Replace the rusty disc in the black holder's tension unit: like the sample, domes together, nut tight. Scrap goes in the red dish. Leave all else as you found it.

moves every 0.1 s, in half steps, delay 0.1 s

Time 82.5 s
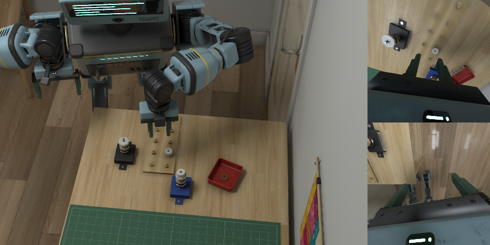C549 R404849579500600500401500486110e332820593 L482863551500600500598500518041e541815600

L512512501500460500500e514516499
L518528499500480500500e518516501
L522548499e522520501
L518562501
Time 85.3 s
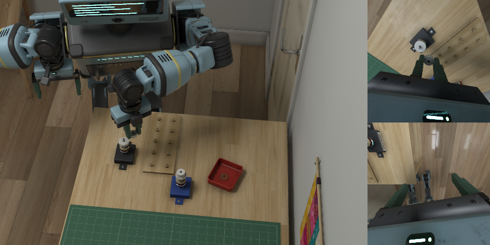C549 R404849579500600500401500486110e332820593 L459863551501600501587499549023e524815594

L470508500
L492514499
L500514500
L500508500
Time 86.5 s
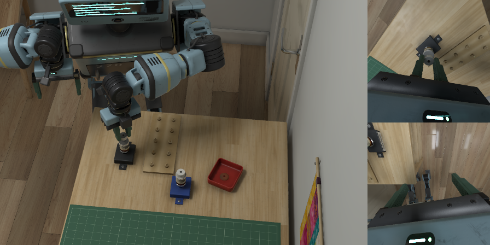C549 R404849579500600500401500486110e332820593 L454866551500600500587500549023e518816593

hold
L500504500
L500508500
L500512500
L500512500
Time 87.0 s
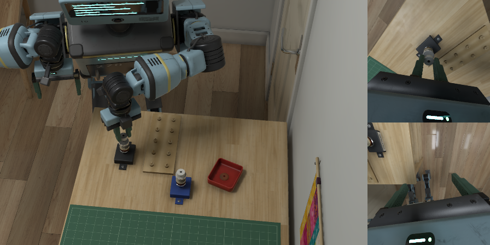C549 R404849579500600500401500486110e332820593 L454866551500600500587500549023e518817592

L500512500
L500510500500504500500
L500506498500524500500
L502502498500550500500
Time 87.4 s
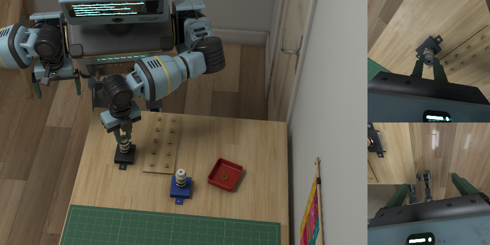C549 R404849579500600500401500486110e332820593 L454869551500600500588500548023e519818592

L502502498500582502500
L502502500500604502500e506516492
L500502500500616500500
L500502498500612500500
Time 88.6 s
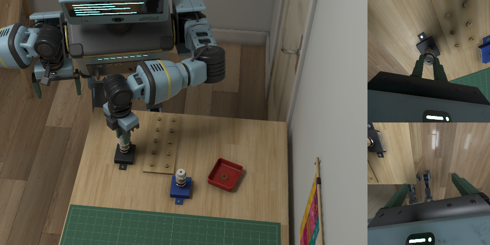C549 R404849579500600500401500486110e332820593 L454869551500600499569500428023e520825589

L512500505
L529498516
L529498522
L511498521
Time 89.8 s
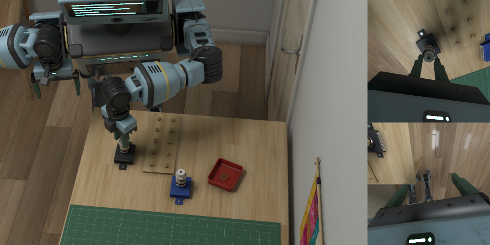C549 R403849579500600500401500487110e332820593 L454869551500600500569500427028e521824589

L480498505
L446500467
L451502451502500500500
L480502465
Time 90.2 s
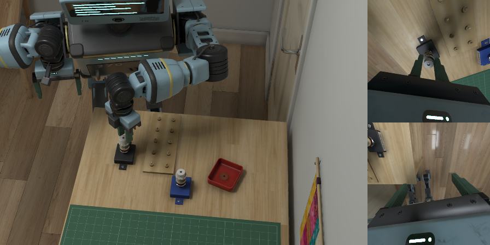C549 R404849579500600500401500486110e332820593 L453869552500600499569499428027e519824589

L520500495
L554500533
L551500549
L524498536
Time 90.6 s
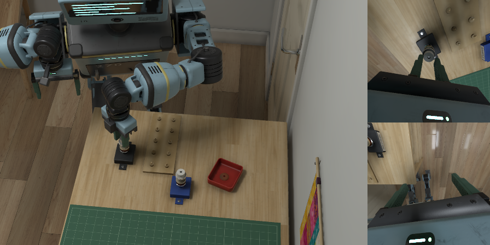C549 R403849579501600500401500487110e332820593 L454869551499600500569501427028e521825589

L482498505
L446500467
L451502451
L480502465
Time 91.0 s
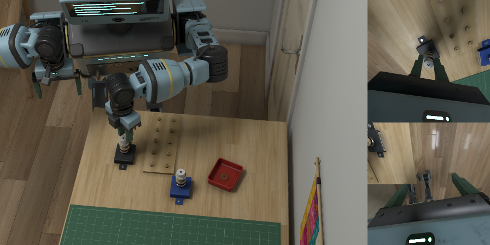C549 R404849579500600500401500486110e332820593 L453869552500600500570500428028e519825589

L520502495
L554500533
L551500547
L522500533
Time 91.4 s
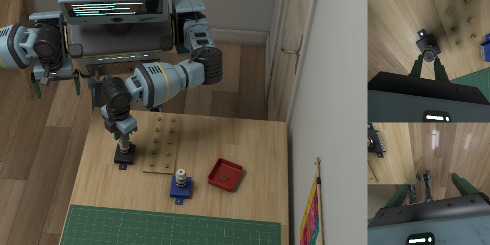C549 R403849579501600500401500487110e332820593 L456869553499600500569501427028e524825590

L480500505e482490501
L446500469
L451500451
L480500465
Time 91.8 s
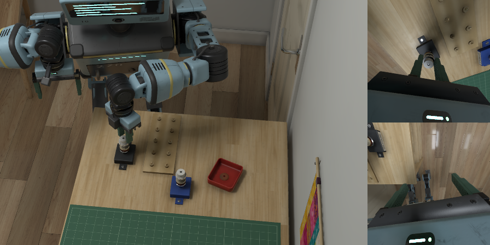C549 R404849579500600500401500486110e332820593 L453869552500600500570500428028e519824589

L522500495
L554500533
L551500547
L524500536
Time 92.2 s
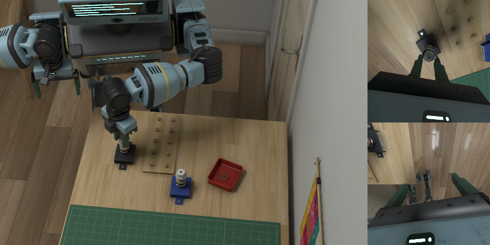C549 R403849579501600500401500487110e332820593 L454869551499600500569501427028e521825589

L480500505
L446500467
L451500451
L480500465
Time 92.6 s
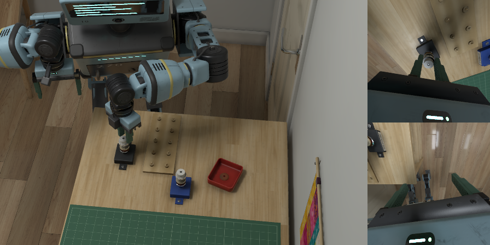C549 R404849579500600500401500486110e332820593 L452869550500600500569500428027e516825588

L511500491
L525500520
L520500529
L515500517500500500473
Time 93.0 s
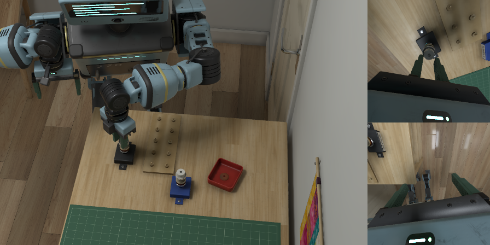C549 R404849579500600500401500487110e332820593 L452869549500600500569500428027e518825588

L504500504
hold
hold
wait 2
L502500500500522498500
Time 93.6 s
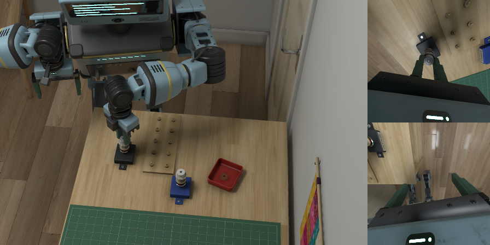C549 R404849579500600500401500486110e332820593 L454869551499600500569501427023e520825589

L502500500500548498500
L500500500500574500500
L500500500500596500500e498510496
L502500500500604500500
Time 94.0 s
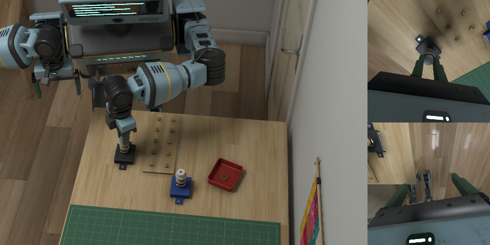C549 R404849579500600500401500486110e332820593 L454869551500600500541500409023e520827588

L502500500500608500500
L502500500500608500500
L500500500500606502500
L500500500500606502500
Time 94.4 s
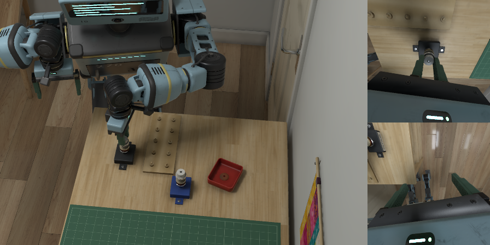C549 R404849579500600500401500486110e332820593 L454869551500600500463500407023e520830587

L502500500500608500500e500506498
L502500500500606500500
L502500500500606500500e500498500
L502500500500608500500e500490502
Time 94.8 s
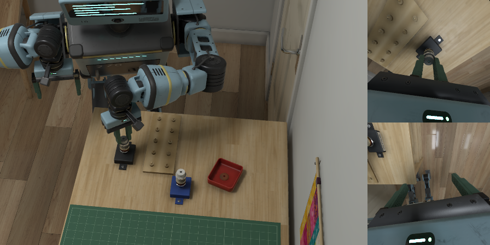C549 R404849579500600500401500486110e332820593 L454870551500600500408500462023e520832587

L502500500502608500500
L502500500502608500500
L502500500500604500500
L500500500500486500500
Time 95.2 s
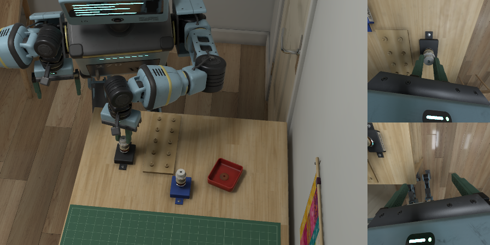C549 R404849579500600500401500486110e332820593 L454869551500600500408500540025e520832587

hold
hold
hold
hold
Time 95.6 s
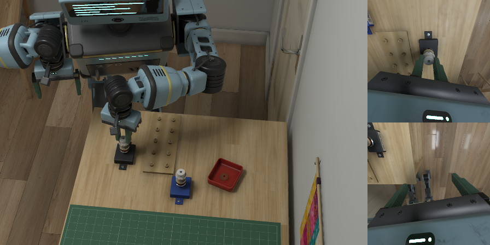C549 R404849579500600500401500486110e332820593 L454869551500600500406500535024e520833586

L500500500500500500516
hold
hold
hold
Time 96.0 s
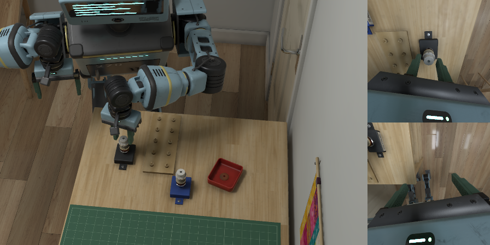C549 R404849579500600500401500486110e332820593 L454869551500600500406500535040e520833586

L500498500
L500486500
L500470500e494468508
L500448500e491448515
L500428504500500500540e487446517
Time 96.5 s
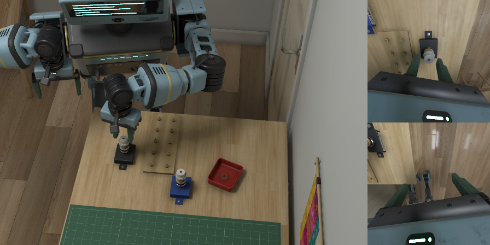C549 R404849579500600500401500486110e332820593 L454866551500600500406500535040e519830587

L497424516
L494428530
L493440548
L492454558
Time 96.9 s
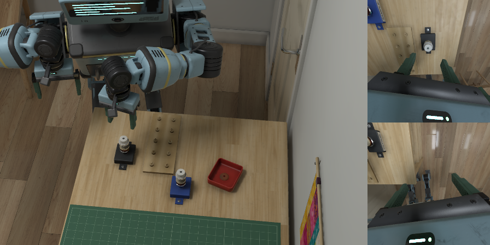C549 R404849579500600500401500486110e332820593 L453851555500600500406500535071e517820591

L493472552
L496484536
L497492520
hold
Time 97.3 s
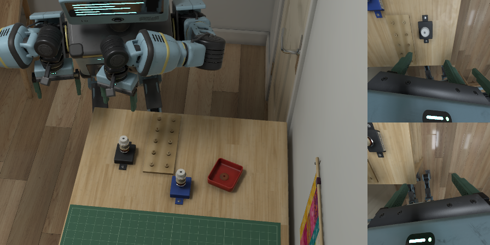C549 R404849579500600500401500486110e332820593 L452844565500600500406500535080e519815593

L500500502500500500500
hold
hold
hold
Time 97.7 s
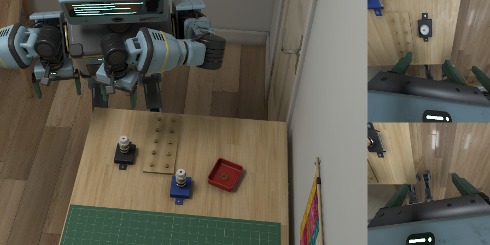C549 R404849579500600500401500486110e332820593 L452843566500600500406500535080e519815593

hold
hold
hold
hold
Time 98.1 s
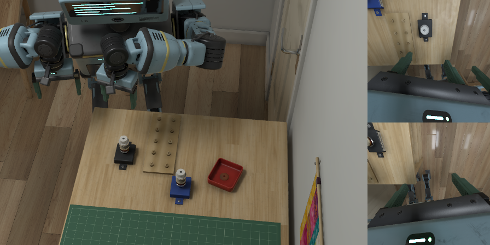C549 R404849579500600500401500486110e332820593 L452843566500600500406500535080e519815593

hold
hold
hold
hold
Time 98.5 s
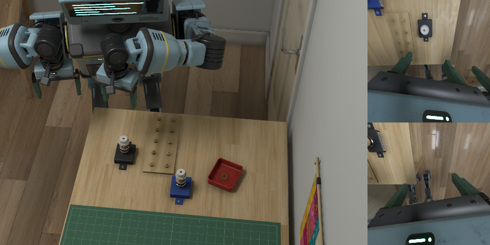C549 R404849579500600500401500486110e332820593 L452843566500600500406500535080e519815593

done
